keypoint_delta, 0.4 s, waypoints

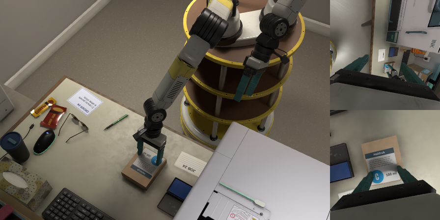R -107 1313 703, -14 97 -21, -84 0 55, 81. L 255 1037 805, -33 82 -47, -52 -57 -64, 110. Camera 2062, -3 81 58, 100 3 0

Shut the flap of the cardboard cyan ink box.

R467503459522501515501501472
